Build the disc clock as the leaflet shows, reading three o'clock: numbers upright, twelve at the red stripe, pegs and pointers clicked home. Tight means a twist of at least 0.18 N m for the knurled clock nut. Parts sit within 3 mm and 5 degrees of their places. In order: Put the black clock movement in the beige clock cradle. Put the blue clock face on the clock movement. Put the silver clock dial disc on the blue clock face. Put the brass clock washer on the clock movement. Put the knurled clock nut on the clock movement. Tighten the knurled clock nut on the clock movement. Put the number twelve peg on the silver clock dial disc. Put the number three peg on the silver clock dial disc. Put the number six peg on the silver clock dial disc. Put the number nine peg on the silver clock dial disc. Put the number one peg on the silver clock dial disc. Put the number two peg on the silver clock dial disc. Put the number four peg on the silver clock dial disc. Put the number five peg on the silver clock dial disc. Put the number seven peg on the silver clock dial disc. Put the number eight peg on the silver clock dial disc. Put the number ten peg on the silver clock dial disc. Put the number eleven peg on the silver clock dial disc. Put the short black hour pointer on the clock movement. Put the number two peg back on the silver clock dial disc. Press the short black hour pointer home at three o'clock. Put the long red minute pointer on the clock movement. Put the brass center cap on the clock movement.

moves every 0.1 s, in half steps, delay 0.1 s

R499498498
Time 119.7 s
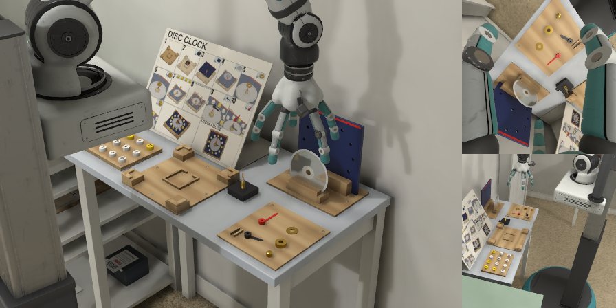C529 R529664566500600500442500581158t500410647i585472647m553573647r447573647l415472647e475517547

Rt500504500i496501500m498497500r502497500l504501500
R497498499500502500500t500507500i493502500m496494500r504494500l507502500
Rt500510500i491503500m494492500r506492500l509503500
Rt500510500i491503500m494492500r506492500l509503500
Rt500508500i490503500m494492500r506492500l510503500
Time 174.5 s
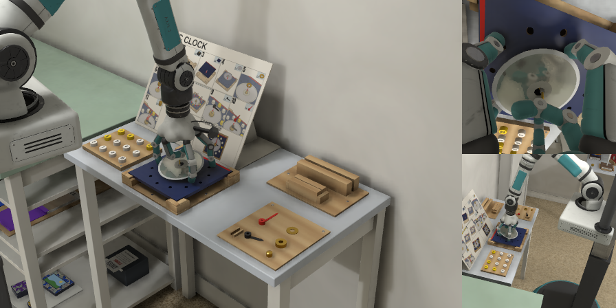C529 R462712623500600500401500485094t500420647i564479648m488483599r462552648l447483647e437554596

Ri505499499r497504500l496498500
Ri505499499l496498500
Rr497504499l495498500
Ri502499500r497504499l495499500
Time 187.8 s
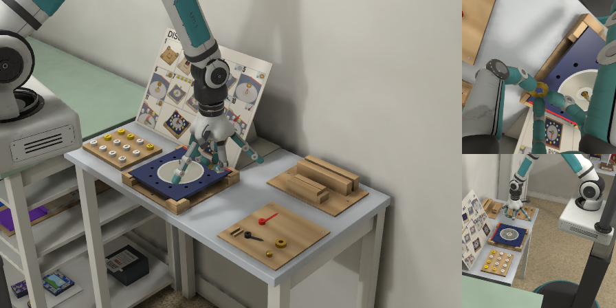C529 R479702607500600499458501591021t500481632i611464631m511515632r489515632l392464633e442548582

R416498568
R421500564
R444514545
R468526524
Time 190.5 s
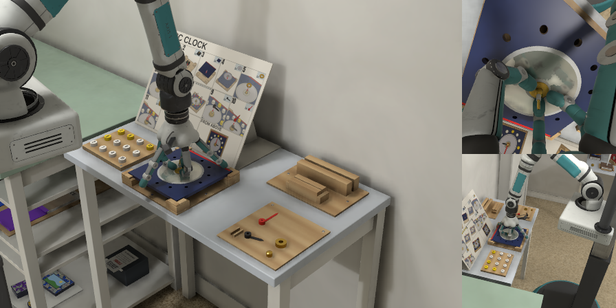C529 R461716622500600500458500591021t500481632i611464631m511515632r489515632l392464633e438557598

Rt500501499m499499499r501499499l499500499
Rt500499500m500501500r500501500l499500500
Rr499501500
Rt500499500m501501500l499500499
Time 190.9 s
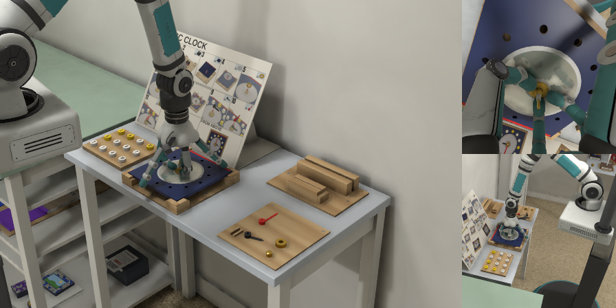C529 R461716622500600500458500591021t500481632i611464631m511515632r489515632l392465634e438557598

Rt500496500i501500499m503503500r497503500l498499498
Rt500493500m505506500r496506500l497499497
Rr496506500l497499497
Rl497499498
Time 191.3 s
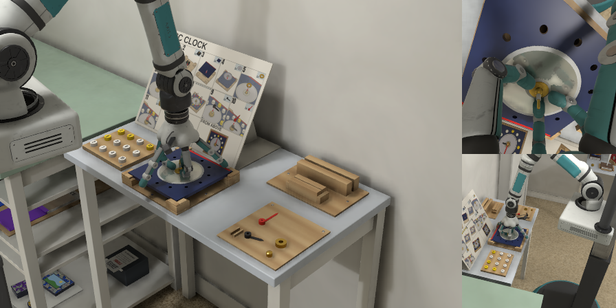C529 R461716622500600500458500591032t500476632i612464630m514519632r486519632l390464631e438557598

Ri501500499
R501496497l499500499
R501486497
R499474498
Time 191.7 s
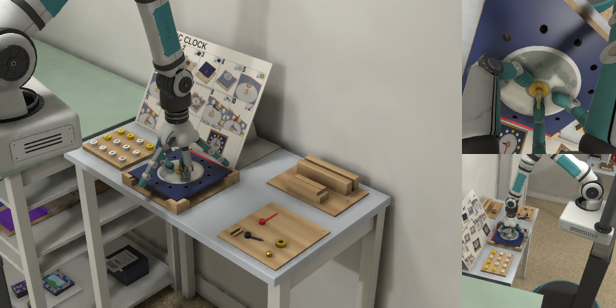C529 R461715622500600500458500591037t500473632i612464629m516522632r484522632l388463630e438556597

R499456498
R499444496
R499450496
R499464498
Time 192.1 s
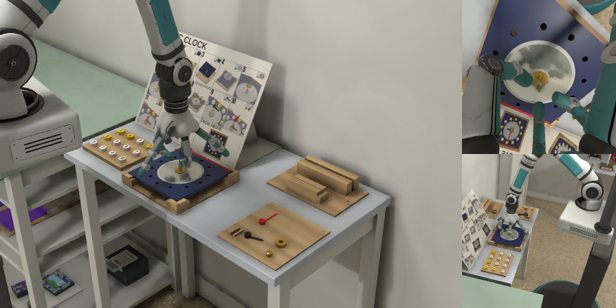C529 R461705622500600500458500591038t500473632i613464629m516522632r484522632l388463629e434548593

R499480498
hold
hold
hold
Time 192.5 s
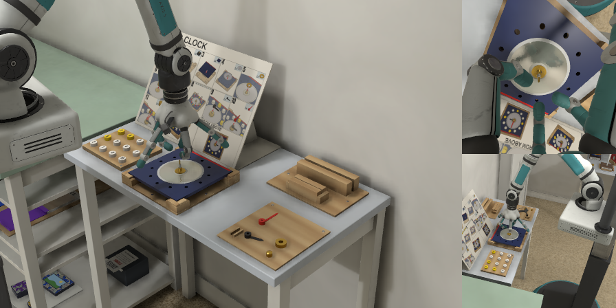C529 R461702622500600500458500591038t500473632i613464629m516522632r484522632l388463629e432546592

Rt500497502i499500501m501502502r498502502l501500501
Rt500484511i493502506m509513511r491513511l507502506
Rt500465516i483505513m523531517r477531517l517505513
Rt500448512i477507515m532544512r469543512l523508515
Rt500458504i479507512m528538503r472538503l520507512
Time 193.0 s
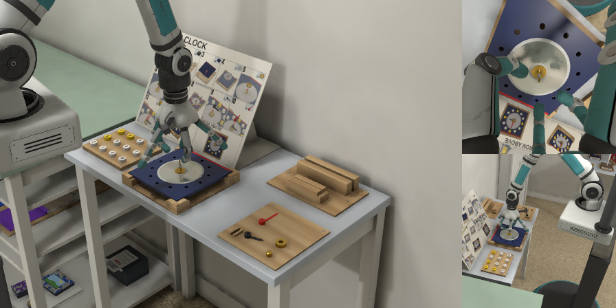C529 R461702622500600500458500591088t500448647i603467637m531542648r469542647l398466638e432546592

Rt500471497
hold
Rt500494499
hold
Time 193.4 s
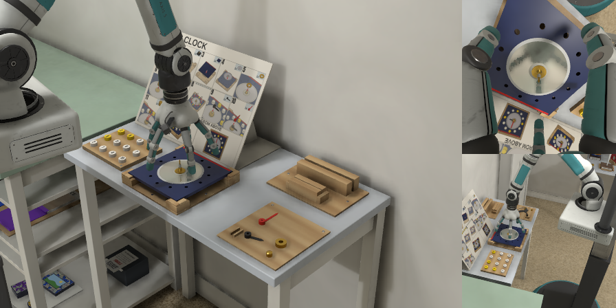C529 R461702622500600500458500591158t500411646i586472646m553572647r447572647l413472646e432546592

R506494492500498500500t500509500i496501500m498498499r502498499l504501500
R516488479500496500500t500513500i493502500m496495499r504495499l507502500
R528488465502494499500i491503500m495493500r506492500l509503500
R538494452502490499500t500508500i491503500m494492500r506492500l510503500
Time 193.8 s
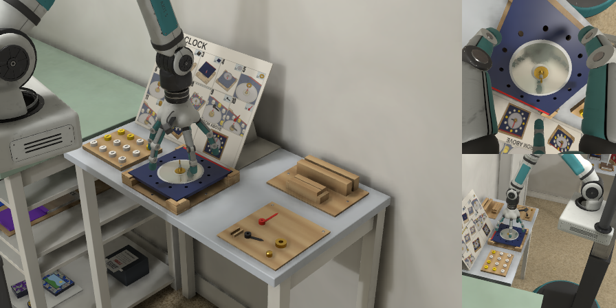C529 R464701619500600500456500590150t500420647i580474647m549568647r450568647l419474647e434545589

R543498447500488500500t500506500i490503500m494492500r506492500l510503500
R545500446500486500500t500505500i490503500m494491500r506491500l510503500
R545500446500486500500t500504500i489503500m494491500r506491500l510503500
R543500447499486498500t500505500i489503500m494491500r507491500l510503500
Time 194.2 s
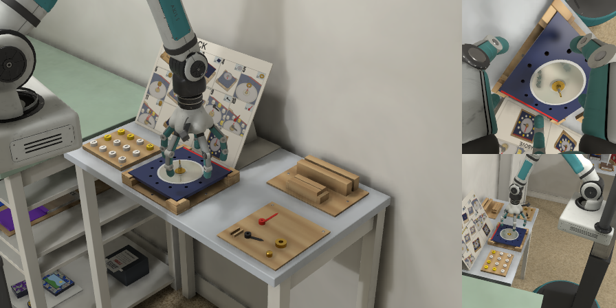C529 R473701608500600501448499585128t500428647i568478647m542558647r458558647l432478647e440545582

R543500447499484498500t500506500i489504500m493491500r507491500l510503500
R545500446500482500500t500507500i489504500m493491500r507491500l510503500
R545502446500482500500t500508500i489504500m493491500r507491500l511504500
R543502447499482498500t500508500i489503500m493491500r507490500l511504500
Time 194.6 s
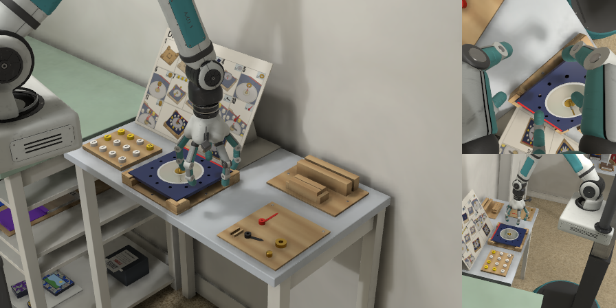C529 R483701597500600501438499578105t500435647i555482647m534547647r466547647l444481647e445547575

R543500447499484498500t500508500i489503500m493491500r507490500l511504500
R542500445498484501500t500508500i489504500m493491500r507490500l511504500
R543500447498482501500t500509500i489504500m493490500r507490500l511503500
R543500449499482498500t500510500i489504500m493490500r507490500l511503500
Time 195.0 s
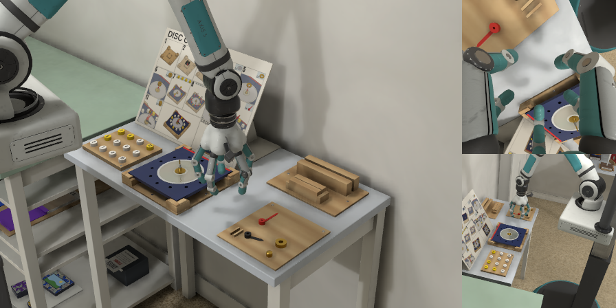C529 R493702585500600500428500569080t500445647i542486647m526537647r474536647l457486647e450548568

R543500447499482498500t500511500i489504500m493490500r507491500l511504500
R543500447500484500500t500511500i489504500m493490500r507491500l511504500
R543500449500486500500t500511500i494502500m496495500r503495500
R543500447500486500500t500511499i494502499m496495499r503495499l506502499
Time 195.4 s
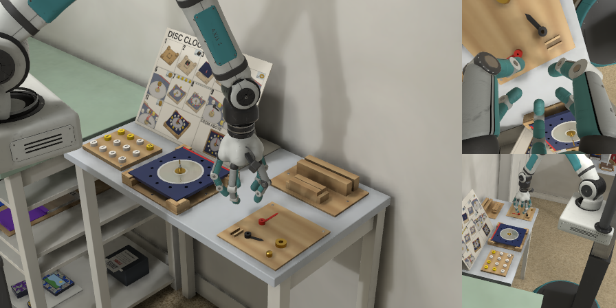C529 R502702574500600500420500559052t500459647i529491647m518525647r482525647l469490647e454551561

R543500447499486498500t500511499l505501499
R543500447499488498500t500503499i498500499m499498499r501499499l502501499
R543502449500490500500t500502499i493502498m496494498r504495498l507502498
R541504449500492500500t500500501i499500500m500499500r500500501l501500500
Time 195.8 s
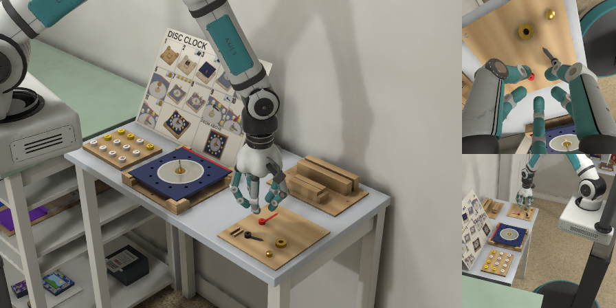C529 R512702563500600500414500551040t500469646i525492646m516522646r484522646l474492646e458554554

R540514452t500503501r500500501
R533530456t500503501
R525540468t500501500i500500501m499500500r501499500l501500500
R512544485t500505498i494502498m496494498r505494497l507502498
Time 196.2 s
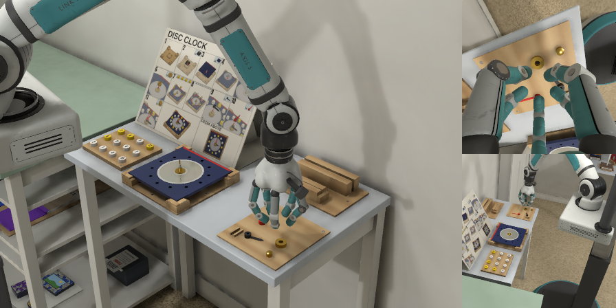C529 R521707553500600501413499549037t500471647i524492646m515521646r485521647l476492646e464562549

R502534495t500502500i501500500m500501500r500501500l499500500
R497516499m501502501r499502501
Rt500500501l496499501
hold
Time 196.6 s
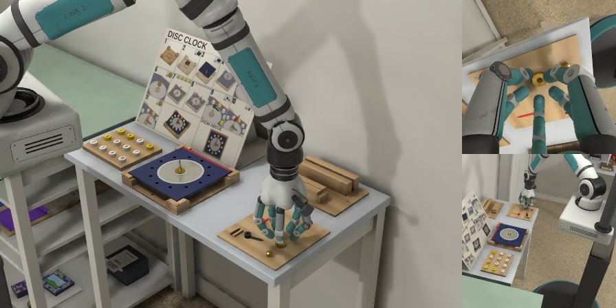C529 R522714552500600500413500549035t500473647i524492646m514520646r486520646l476492646e466566548

hold
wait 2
R496496501
hold
R498498501
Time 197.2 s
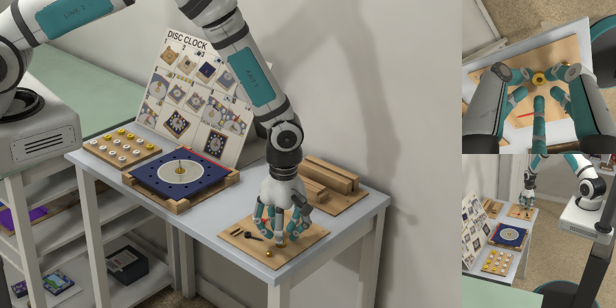C529 R521713552500600500413500549036t500474647i525492646m515521647r485521647l475492646e465565549

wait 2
R498514501
R496528501
R497528499
R497518499
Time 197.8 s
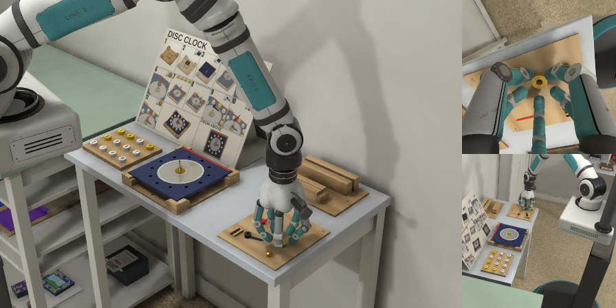C529 R521717552500600500413500549036t500474647i525492646m515521647r485521647l475492646e467569549

R497508499
hold
Rr499500500
hold
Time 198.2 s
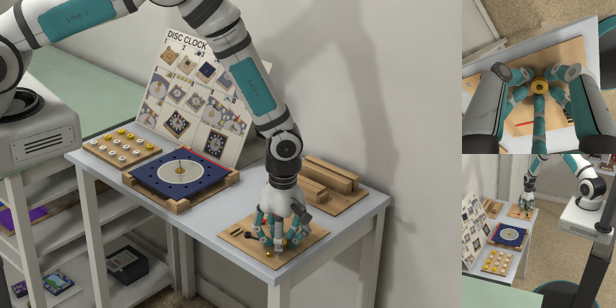C529 R521719552500600500413500549035t500474647i525492646m515521647r485521647l475492646e467570549

Rt500502500i499500500m499498500r501498500l501500500
Rt500505500i496501500m497496500r503496500l504501500
Ri492502500l507503500
Rt500505500i496501500m497496500r503496500l504502500
Rt500505500i495502500m497496500r503496500l504502500
Rt500505500i496502500m497496500r503496500l504501500
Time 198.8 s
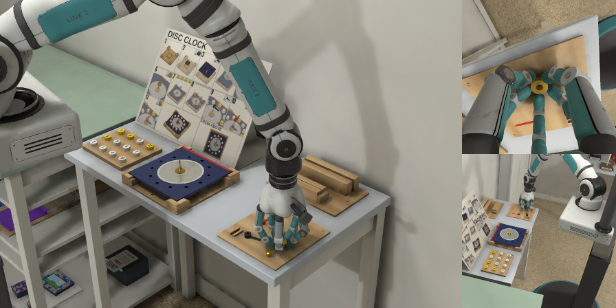C529 R521719552500600500413500549024t500480647i519494647m512517647r488516647l481494647e467570549

Rt500503498i496502498m498496498r502496498l505501498
Rt500507496i490503494m494491494r506491494l511503494
Rt500511493i484505490m490486490r510486490l517505490
Ri484505490m490486490r510487490l516506490
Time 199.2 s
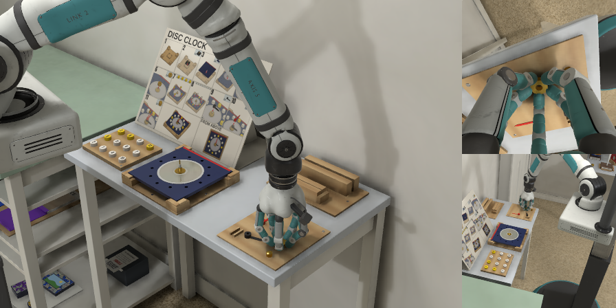C529 R521719552500600500413500549020t500482646i517495646m511515646r490514646l483494646e467570549

R497496499500498500500
R496480499500496500500
R496456501500492500500m489488491
R491426510500484500500i484504491
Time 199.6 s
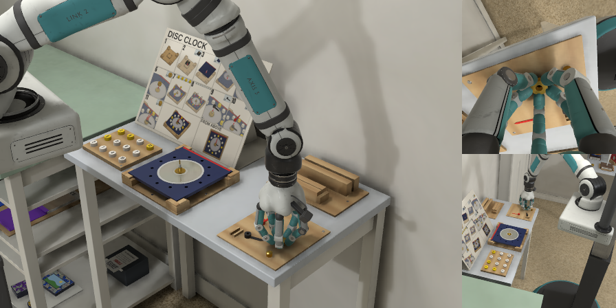C529 R521715552500600500411500546019t500483646i517495645m511514646r490514645l483494646e466566549

R480410522500478500500
R458426544500472500500
R439456568500468500500
R429482582500464500500
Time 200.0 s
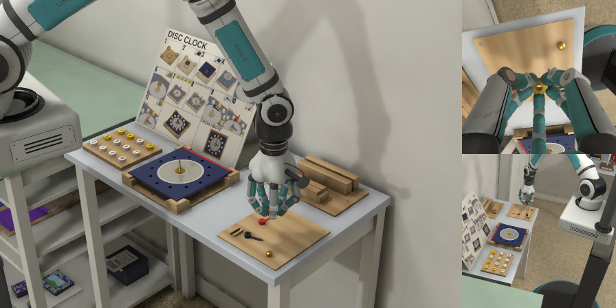C529 R513700562500600500404500527019t500483646i517495645m511514646r490514645l483494646e457552554

R428494585500462500500
R426498584501462502500
R426498584501460502500
R426498584500460500500
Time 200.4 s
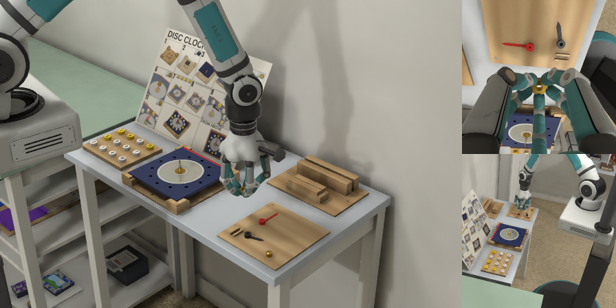C529 R499699578500600500400500502019t500483646i517495645m511514646r490514645l483494646e452548562

R426498584500460500500
R426498584503462501500
R426500584503464501500
R428498583500466500500
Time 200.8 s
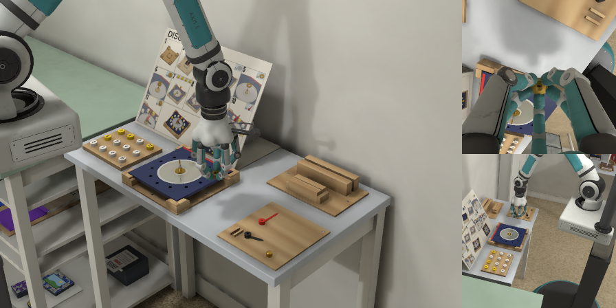C529 R481700599500600500405500469019t500483646i517495645m511514646r490514645l483494646e443545577

R426498584500468500500i484503491l515507490
R427498581503472501500
R432500577503478501500
R448512557501488502500
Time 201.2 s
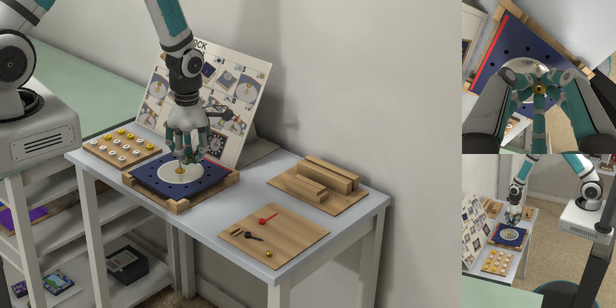C529 R465700617501600500414500450019t500483646i517495645m511514646r490514645l483495645e434544588

R468522535
R488516513
R498502501502500499500
hold
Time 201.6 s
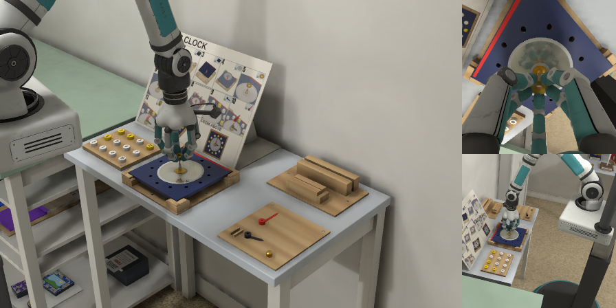C529 R461703622500600500414500448019t500483646i517495645m511514646r490514645l483495645e433547592

R499498498
R499500498i484503491m488489491r509488492l515506491
hold
R501502496
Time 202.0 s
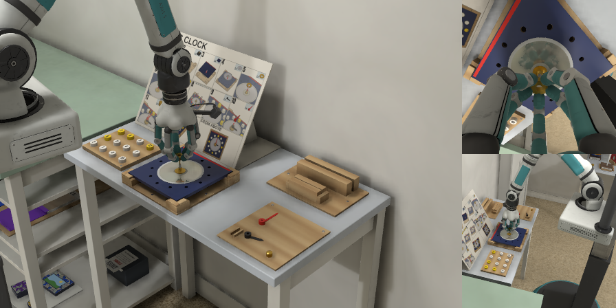C529 R461703622500600500414500448019t500483646i517495645m511515646r490514646l483495645e433547592

R501506496
R499508498
R499512498
R499516498
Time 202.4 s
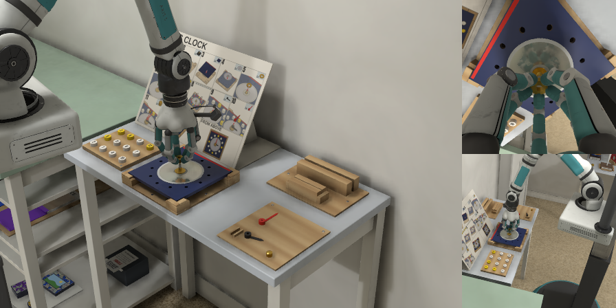C529 R461705622500600500414500448019t500483646i517495645m511515646r490514646l483495645e434548593

R499520498
R499520498
R501518497
R501516496
